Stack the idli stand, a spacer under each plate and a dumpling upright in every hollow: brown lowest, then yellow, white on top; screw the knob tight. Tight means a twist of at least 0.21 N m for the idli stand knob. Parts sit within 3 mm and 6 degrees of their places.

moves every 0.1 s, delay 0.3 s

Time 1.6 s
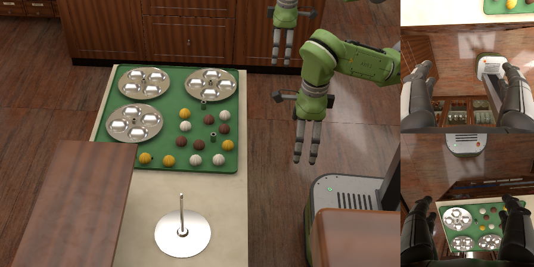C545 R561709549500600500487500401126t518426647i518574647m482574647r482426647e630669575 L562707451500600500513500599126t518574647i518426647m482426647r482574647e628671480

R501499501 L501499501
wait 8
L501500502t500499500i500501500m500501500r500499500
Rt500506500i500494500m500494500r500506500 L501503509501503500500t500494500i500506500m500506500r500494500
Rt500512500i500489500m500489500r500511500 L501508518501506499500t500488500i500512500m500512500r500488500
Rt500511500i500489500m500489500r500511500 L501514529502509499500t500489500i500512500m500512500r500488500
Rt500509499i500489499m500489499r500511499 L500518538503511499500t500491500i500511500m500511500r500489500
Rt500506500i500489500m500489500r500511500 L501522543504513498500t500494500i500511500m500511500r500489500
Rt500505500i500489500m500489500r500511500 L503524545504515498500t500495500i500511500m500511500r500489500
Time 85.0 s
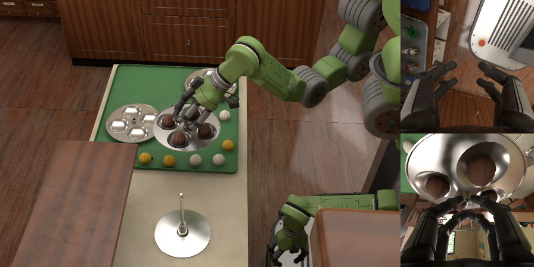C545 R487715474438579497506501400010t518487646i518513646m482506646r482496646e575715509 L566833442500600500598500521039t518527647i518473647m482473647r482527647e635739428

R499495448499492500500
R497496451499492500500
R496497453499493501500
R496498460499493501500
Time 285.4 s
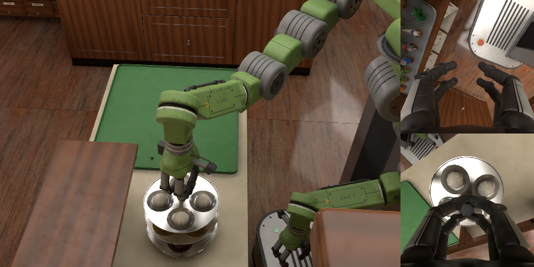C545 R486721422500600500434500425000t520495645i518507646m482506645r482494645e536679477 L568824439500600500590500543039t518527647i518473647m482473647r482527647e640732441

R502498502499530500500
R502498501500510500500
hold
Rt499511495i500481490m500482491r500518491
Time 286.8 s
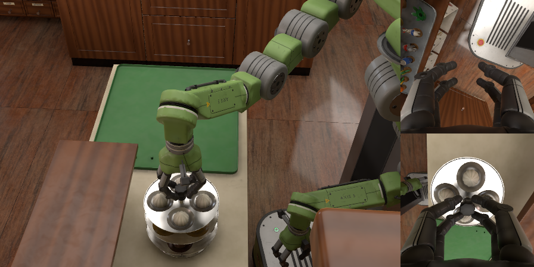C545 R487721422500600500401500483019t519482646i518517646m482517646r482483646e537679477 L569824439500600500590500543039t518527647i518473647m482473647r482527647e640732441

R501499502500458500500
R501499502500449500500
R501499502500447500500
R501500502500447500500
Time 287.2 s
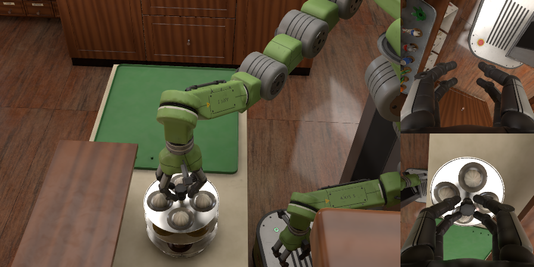C545 R487721422500600500408500460021t518482647i518519647m482519647r482481647e537680477 L568824439500600500590500543039t518527647i518473647m482473647r482527647e640732441

R501499501500447500500
R501500501500447500500
R502499501500447500500
R502499502500448500500
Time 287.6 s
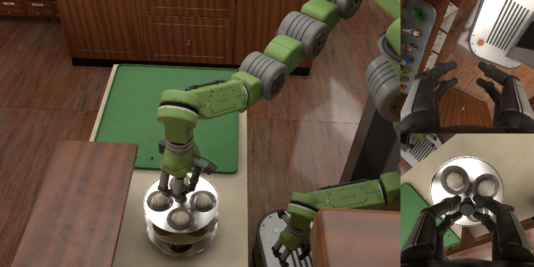C545 R487721422500600500465500406021t518482647i518518647m482518647r482482647e537679477 L568824439500600500590500543039t518527647i518473647m482473647r482527647e640732441

R501499502500447500500e499501499 Le500499500
R501500502501447500500
R501499501500447500500
R501499501500447500500
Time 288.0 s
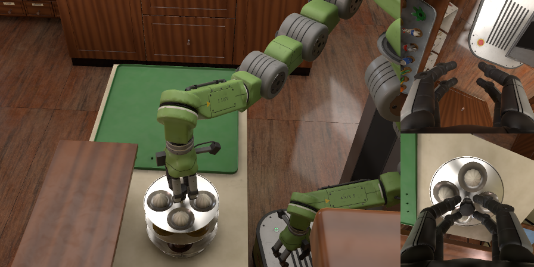C545 R487721422500600500544500410021t518482647i518518647m482518647r482482647e537680478 L568824439500600500590500543039t518527647i518473647m482473647r482527647e640732441

R501499501500451500500
R502499501500469500500
hold
R501499502
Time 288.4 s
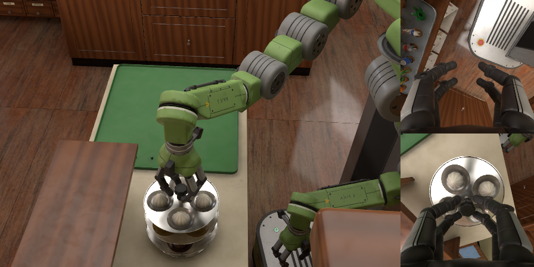C545 R486722422500600500592500460021t518482647i518518647m482518647r482482647e537679478 L568824438500600500590500543039t518527647i518473647m482473647r482527647e640732441

hold
hold
hold
R501499501500477500500
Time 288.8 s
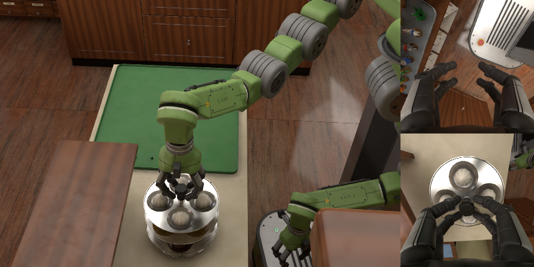C545 R487721422500600500599500487021t518482647i518518647m482518647r482482647e537678477 L568824439500600500590500543039t518527647i518473647m482473647r482527647e640732441

R501499501500454500500
R502499502500447500500
R502499502500448500500
R501500501500447500500
R501500501499447500500e500499501
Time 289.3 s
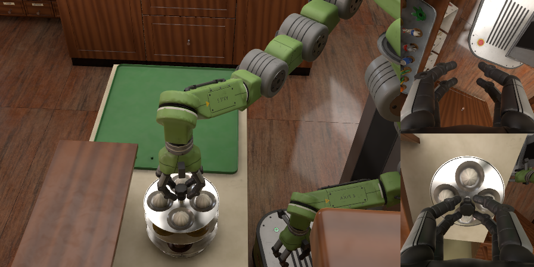C545 R486721422500600501598500521021t518482647i518518647m482518647r482482647e537678478 L568824439500600500590500543039t518527647i518473647m482473647r482527647e640732441

R501499501499447500500
R501499502500448500500
R501499502500447500500
R501499501500451500500
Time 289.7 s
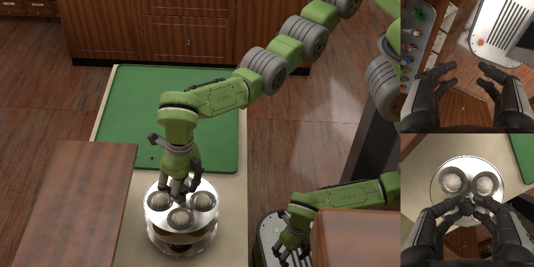C545 R487722422500600500544500590021t518482647i518518647m482518647r482482647e537676478 L568824439500600500590500543039t518527647i518473647m482473647r482527647e640732441

R501499501500469500500
hold
hold
Rt500503500i500497500m500497500r500503500
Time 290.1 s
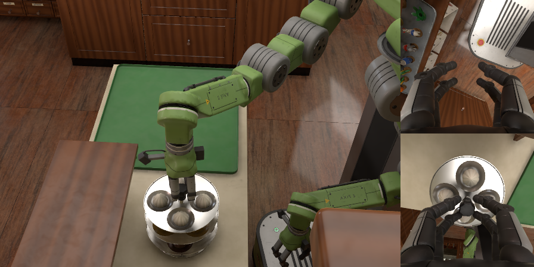C545 R487722422500600501471500596021t518482647i518518647m482518647r482482647e538673478 L568824439500600500590500543039t518527647i518473647m482473647r482527647e640732441

Rt500505500i500495500m500495500r500505500
Rt500505500i500495500m500495500r500505500
Rt500505500i500495500m500495500r500505500
Rt500505500i500495500m500495500r500505500
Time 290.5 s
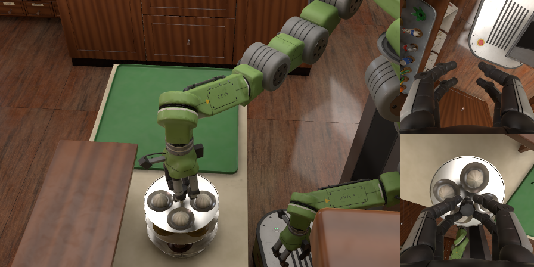C545 R487722422500600500468500595016t518485647i518516647m482516647r482484647e538673478 L568824439500600500590500543039t518527647i518473647m482473647r482527647e640732441

Rt500501500i500495500m500495500r500505500
Ri500499500m500495500r500506500
Rt500507497i500491496m500491496r500509496
Rt500520491i500475487m500476487r500524487
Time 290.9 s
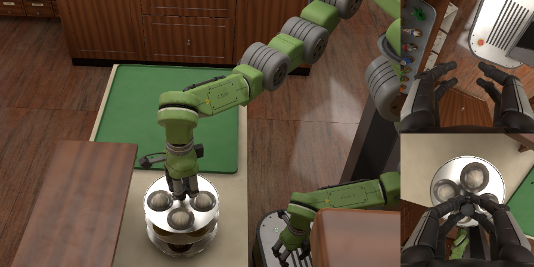C545 R487722422500600500468500595008t518488647i518512647m482511647r482489647e538673478 L568824438500600500590500543039t518527647i518473647m482473647r482527647e640732441

Rt500526486i500466479m500469480r500532479
Rt500523487i500468480r500529481
Rt499520488m500472482r500529481
Rr500529482
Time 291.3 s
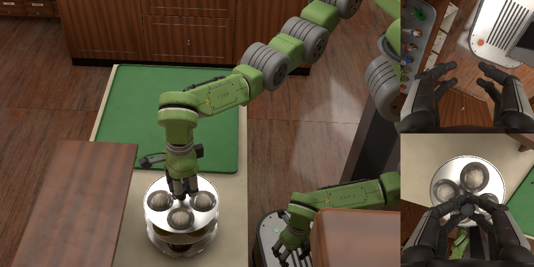C545 R487722422500600501468499595000t519494645i518508645m482506645r482494645e538674478 L568824438500600500590500543039t518527647i518473647m482473647r482527647e640732441

Ri500470482
hold
R501498501499502501500
R501498501499515501500
R501498501500528500500t499520488i500469480m500470481r500530480
R501498501500535500500t499518490i500471482m500472483r500529482
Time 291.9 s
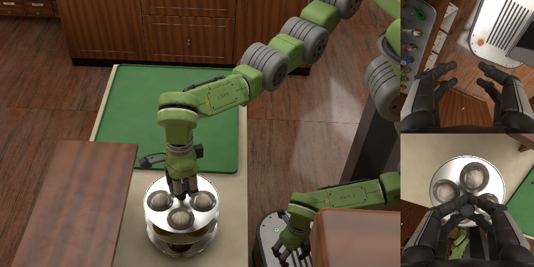C545 R487722422500600500469500595000t520496644i518507645m482505644r482494645e538674478 L568824439500600500590500543039t518527647i518473647m482473647r482527647e640732441

R501498501500536500500
R501498501500535500500t498521487i500467478m500469479r500532478
R501498501500537501500t498524485i500463474m500465475r500536474
R501498501500544501500t498521487i500466478m500469479r500533478
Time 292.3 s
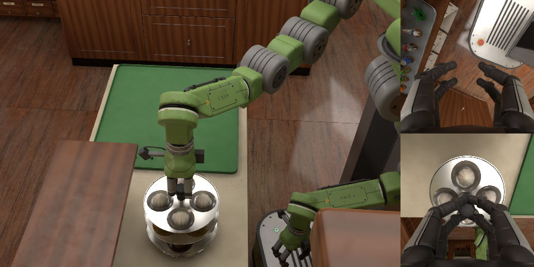C545 R487722422500600500511500599000t520496644i518507645m482505645r482494645e538675478 L568824439500600500590500543039t518527647i518473647m482473647r482527647e640732441

R501499501499550500500t498524484i500463473m500465474r500536474
R501499501499553500500t498526482i500460470m500462471r500539470
R501500502500554500500i500460469
R501500501500554500500
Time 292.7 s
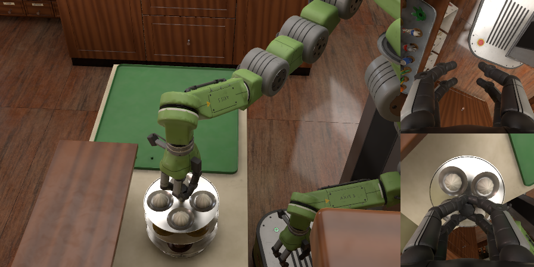C545 R487722422500600500574500567000t520496644i518507645m482505644r482494645e537678478 L568824439500600500590500543039t518527647i518473647m482473647r482527647e640732441

R501501502500553500500
R501501502500553500500
R501502502500553500500
R501502502500551500500
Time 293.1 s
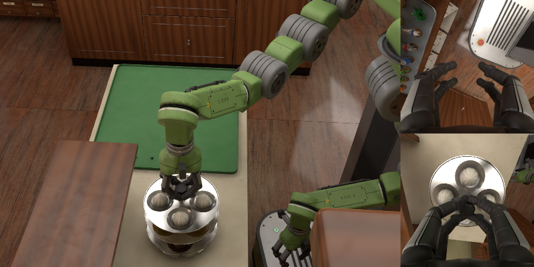C545 R487722422500600500600500492000t520496644i518507645m482504644r482494645e537679478 L568824438500600500590500543039t518527647i518473647m482473647r482527647e640732441

R501502502500546500500
R501502502500528500500
R501502502500510500500
Ri500461470
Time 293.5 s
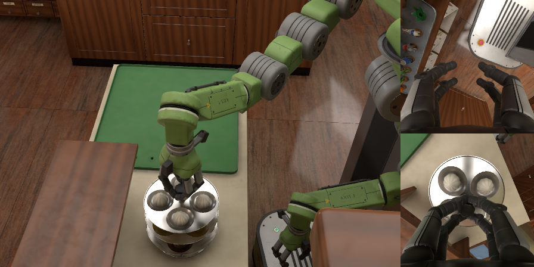C545 R487722422499600500566500425000t520497644i518506645m482505644r482494645e537680477 L568824438500600500590500543039t518527647i518473647m482473647r482527647e640732441

hold
R501502503500503499500
R501502503500520500500
R501502502500538500500
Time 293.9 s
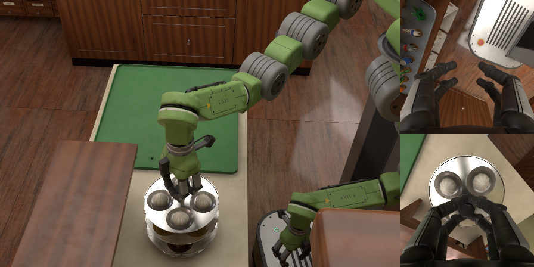C545 R487722422499600500559500420000t520497644i518506645m482505644r482494645e537680477 L568824439500600500590500543039t518527647i518473647m482473647r482527647e640732441

R501502502500546500500
R501502503500547500500
R502502503500540500500
R502502502500532499500
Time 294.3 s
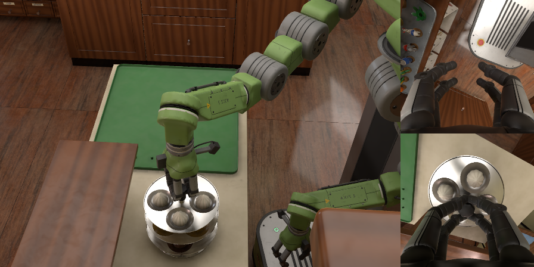C545 R486722422499600500525500403000t520496644i518506645m482505644r482495645e537680477 L568824438500600500590500543039t518527647i518473647m482473647r482527647e640732441

R502502502500529499500
R502502503500527500500
R502502502500521500500m500461470
R502502502500514500500
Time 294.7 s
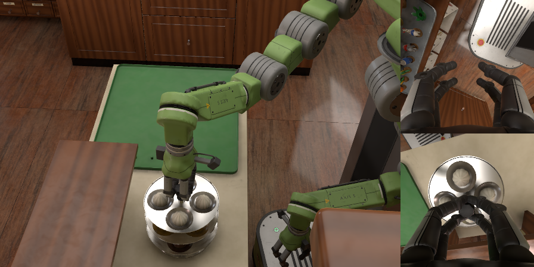C545 R486722422500600500469500405000t520496644i518505645m482505645r482496644e537680477 L568824438500600500590500543039t518527647i518473647m482473647r482527647e640732441

R502502502500508500500
R501502502500505500500
hold
hold
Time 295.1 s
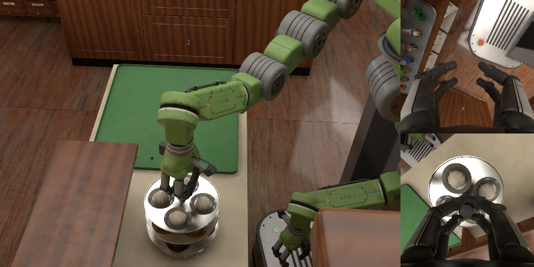C545 R487722422499600500445500416000t520495644i518505644m482506645r482497644e537680477 L569824439500600500590500543039t518527647i518473647m482473647r482527647e640732441

hold
R501502502500494500500
R501501502500487500500
R501499502501488500500
R501497502501493500500i500463471m500462471r500536472
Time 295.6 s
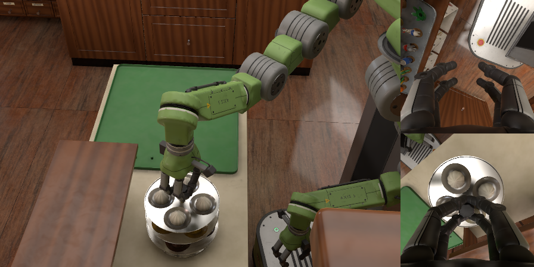C545 R486722422499600500443499418000t520495645i518504644m482506645r482497644e537680477 L569824439500600500590500543039t518527647i518473647m482473647r482527647e640732441

R501497502500497500500t499516489i500473481m500473481r500526482
Rt499496498i500497496m500497496r500502496
Rt499482502i500516501m500516501r500483501
Rt499480503i500519502m500519502r500480502
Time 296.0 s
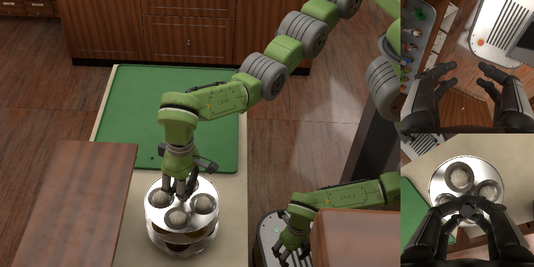C545 R487722422500600501457500410000t520496644i518506645m482505645r482496645e537680477 L568825438500600500590500543039t518527647i518473647m482473647r482527647e640732441

Rt499479504i500522503m500520503r500478503
Rt498484503i500510502m500510502r500483502
Rt498488502i500502501m500503501r500487501
R502499502i500498500
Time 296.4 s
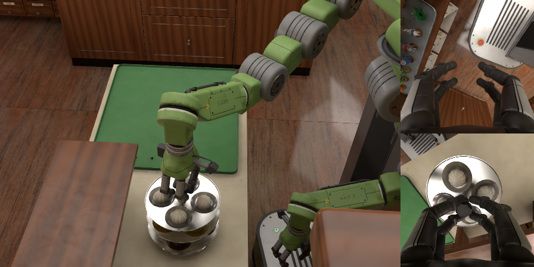C545 R486722422499600500457500410021t520482645i518519646m482519645r482482645e537680477 L568824438500600500590500543039t518527647i518473647m482473647r482527647e640732441

Rt498502499i500494498m500494498r500504499
Rt498512497i500486495m500485495r500517496
Rt498519494i500477491m500477491r500527491
Rt498520493i500478491m500478491r500529489
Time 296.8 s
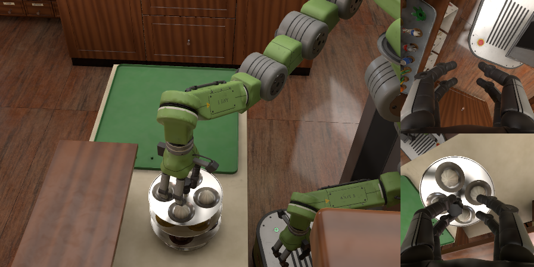C545 R486722422499600500457500410036t520473647i518525647m482524647r482472646e537680477 L568824438500600500590500543039t518527647i518473647m482473647r482527647e640732441

Rt498511497i500489497m500490497r500518494
Rt499502500i500500502m500501502r500507498
Rt499495502i500509505m500509505r500498501
Rt499493502i500513505m500513505r500495502
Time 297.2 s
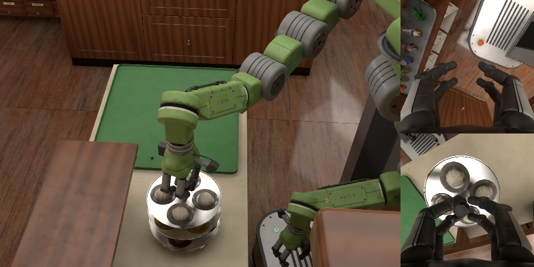C545 R487723423500600500457500410000t520489642i518504639m482503639r482490642e537681478 L568824439500600500590500543039t518527647i518473647m482473647r482527647e640732441

R502498501t498499502i500507504m500506504r500499501
R502500501t498493502i500509502m500509502r500493501
R502502502i500507501m500507501r500493501
R502503503t498493501i500507501m500507501r500493501
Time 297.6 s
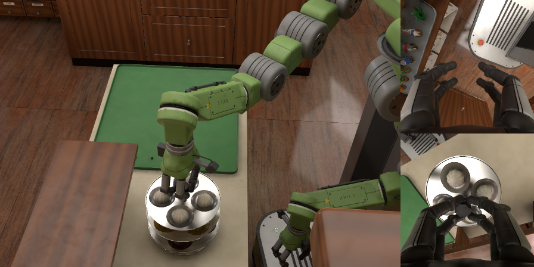C545 R486722422499600500457500410011t520486644i518512644m482512644r482487644e537680477 L568824438500600500590500543039t518527647i518473647m482473647r482527647e640732441

R502503503m500505501r500493502
Rt499493502r500492502
Ri500502500
hold
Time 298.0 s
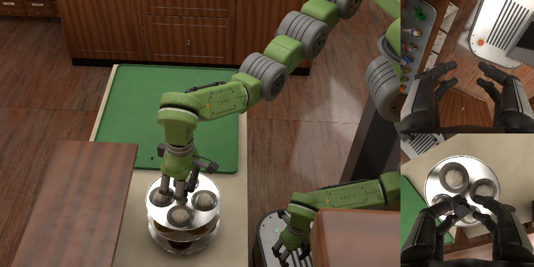C545 R486722422499600500457500410020t520484644i518520646m482520646r482486644e537680477 L568824438500600500590500543039t518527647i518473647m482473647r482527647e640732441

Rm500501500
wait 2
R503503504500502499500
R503503505500505499500m500501500
R503504505500506500500t499493502i500501501r500492502
R503504505500506500500t499492502i500503501m500503500r500490502
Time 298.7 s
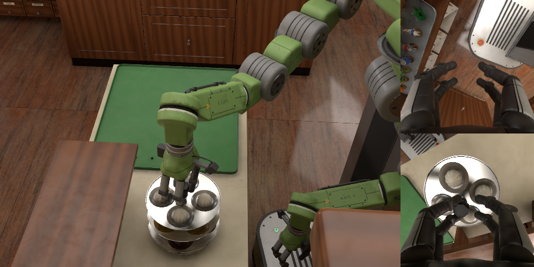C545 R486722422499600500457500410023t520483644i518522646m482522646r482485644e537680477 L568825438500600500590500543039t518527647i518473647m482473647r482527647e640732441

R503504505501506500500t499492502i500504501m500503501
R503504505501506500500t499492502r500489502
R503505505500506500500t499492502r500488502
R503505504500506499500t498492502i500502500m500502500r500486503
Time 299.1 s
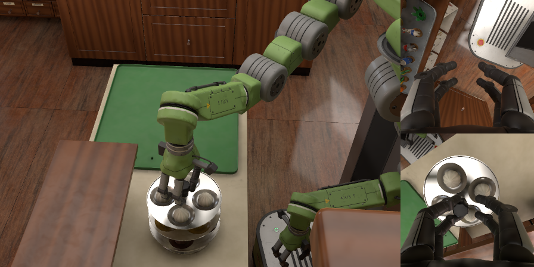C545 R486722423500600500449499414028t520480645i518524647m482524646r482484644e537681478 L568824438500600500590500543039t518527647i518473647m482473647r482527647e640732441

R504505504500506499500t498490502i500502500m500503500r500484503
R504504504500506500500t498491502r500482504
R504503504500506500500t498494501r500481503
R503499503500505500500t500501500r500498500
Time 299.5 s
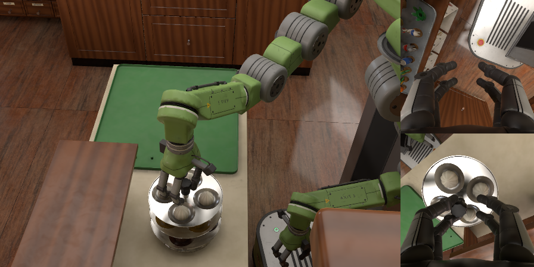C545 R486722423500600500443500418034t520476646i518526647m482526647r482482644e537682478 L568824439500600500590500543039t518527647i518473647m482473647r482527647e640732441

Rt500504499r500505499
R501500501500501500500r500508499
hold
hold
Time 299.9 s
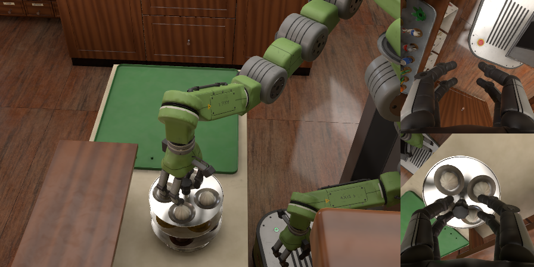C545 R488723424500600500436500423043t518468647i518528647m482528647r482465648e537684479 L569824439500600500590500543039t518527647i518473647m482473647r482527647e640732441

R502489503t500498500i500503500m500502500r500499500
R504479505
R504476505
R505477506
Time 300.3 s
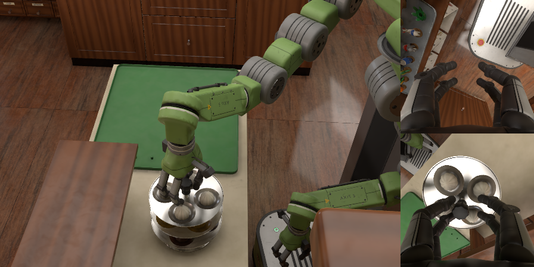C545 R487723424500600500435500424040t518471647i518528647m482528647r482471647e537683479 L568824439500600500590500543039t518527647i518473647m482473647r482527647e640732441

R507477508499500501500
R510480512497500503500
R513480514495500505500
R514479516494500506500
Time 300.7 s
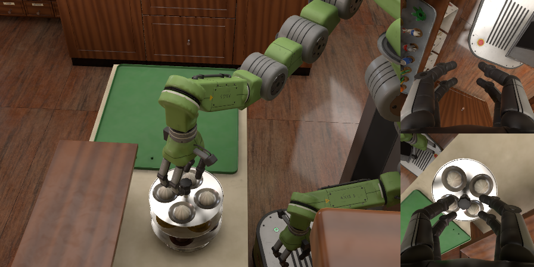C545 R489714426500600500435500424045t518470647i518530647m482530647r482470647e537680479 L568824439500600500590500543039t518527647i518473647m482473647r482527647e640732441

R517475519492500507500
R520472522492500507500
R516478518494500505500e520495522 Le500500499
R510486511496500503500e513494514
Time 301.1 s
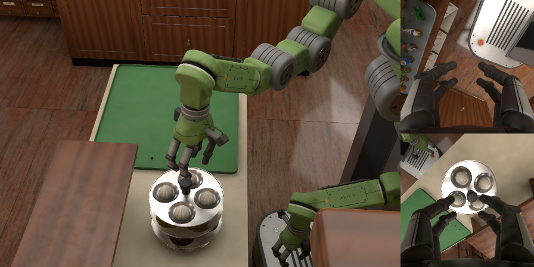C545 R494704432491599491436487424045t518469647i518530647m482530647r482470647e547680489 L568824439500600500590500543039t518527647i518473647m482473647r482527647e640732441

R505491506498500502500e507496507
R503494504499500501500e505497504
R503497502e503496504 Le500500500
R502498502e503497502
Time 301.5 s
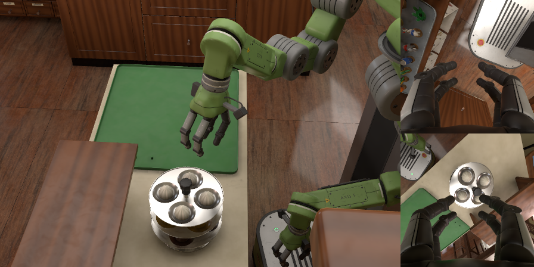C545 R500696438483597482438475426045t518469647i518531647m482530647r482470647e554679496 L569824439500600500590500543039t518527647i518473647m482473647r482527647e639732441

R502498502e501499500
Re501500500
hold
hold
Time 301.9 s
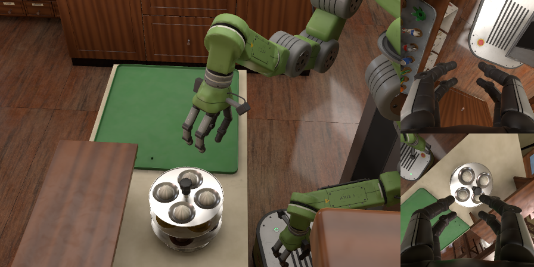C545 R500695439483597481438475426045t518469647i518531647m482530647r482470647e554678497 L568825438500600500590500543039t518527647i518473647m482473647r482527647e639732441

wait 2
R500500501
hold
R501499501499500501500
hold
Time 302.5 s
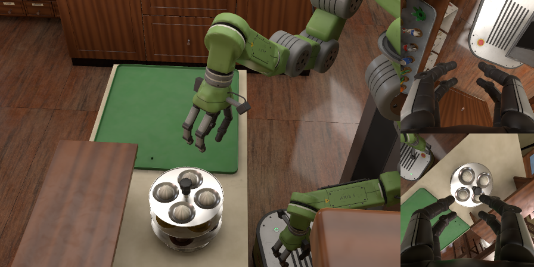C545 R500695439483597482438475426045t518469647i518531647m482530647r482470647e554678497 L568824439500600500590500543039t518527647i518473647m482473647r482527647e639732441

R501499502500500500500
hold
hold
hold
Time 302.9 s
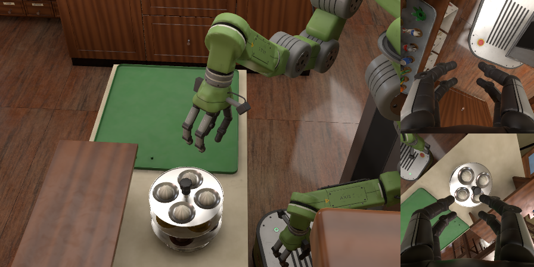C545 R500695439482597481438474426045t518469647i518531647m482530647r482470647e554678497 L568824439500600500590500543039t518527647i518473647m482473647r482527647e639732441

hold
hold
hold
hold
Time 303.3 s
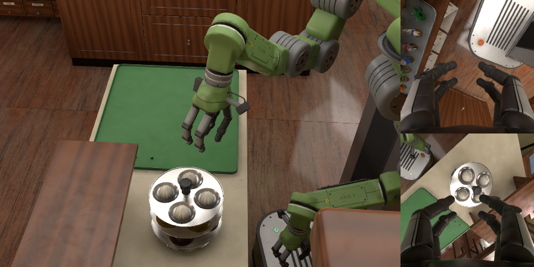C545 R500695439482597481438474426045t518469647i518531647m482530647r482470647e554678497 L568824439500600500590500543039t518527647i518473647m482473647r482527647e639732441

hold
hold
hold
hold
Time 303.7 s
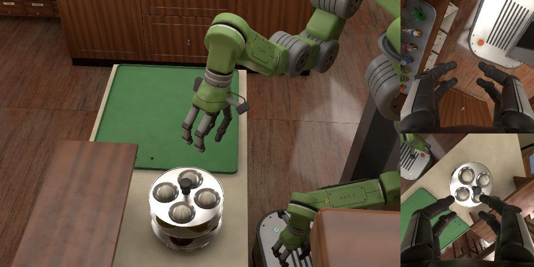C545 R500695439482597481438474426045t518469647i518531647m482530647r482470647e554678497 L568824439500600500590500543039t518527647i518473647m482473647r482527647e639732441

done
